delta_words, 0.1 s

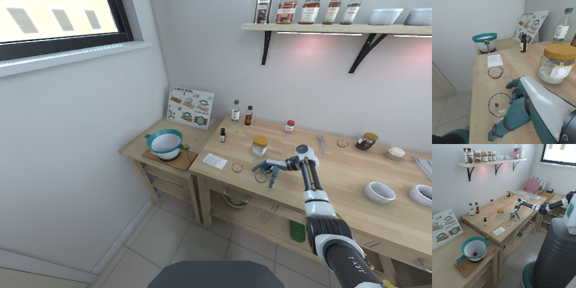R 233 616 440, -56 75 -36, -54 0 84, 72, tips 15 -12 123, 15 105 124, 7 43 74, -10 40 66, -21 39 60. Base. Head 0 41. Camera 719, 0 66 75, 100 0 0

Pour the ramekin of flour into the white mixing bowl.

R right 0 open 1t500500500i500500500m500500500r500500500l500500499 B500500500
